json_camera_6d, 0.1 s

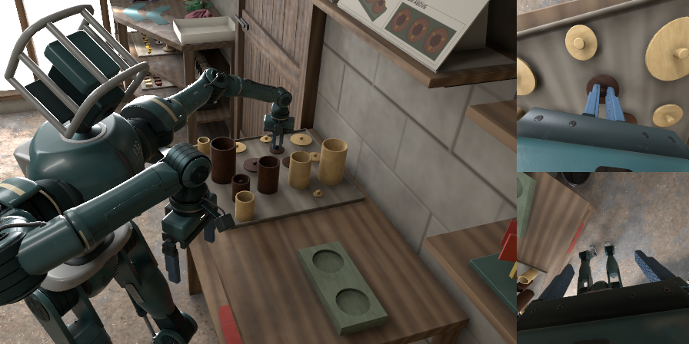R -125 158 916, -4 81 58, -45 51 -74, 110. L 72 -101 1851, -5 80 59, 99 9 -4, 12. Base. Camera 1024, 4 -81 -58
{"right": {"position": [-0.125, 0.158, 0.916], "rotation": [0.892, 0.292, -0.345, -0.451, 0.506, -0.736], "gripper": 0.110}, "left": {"position": [0.072, -0.101, 1.851], "rotation": [0.089, -0.590, 0.803, 0.995, 0.094, -0.041], "gripper": 0.012}, "base": [0.000, 0.000, 0.000]}

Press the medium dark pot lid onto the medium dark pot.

{"right": {"position": [-0.125, 0.158, 0.916], "rotation": [0.892, 0.292, -0.345, -0.451, 0.506, -0.736], "gripper": 0.110}, "left": {"position": [0.071, -0.104, 1.847], "rotation": [0.088, -0.589, 0.803, 0.995, 0.093, -0.041], "gripper": 0.000}, "base": [0.000, 0.000, 0.000]}
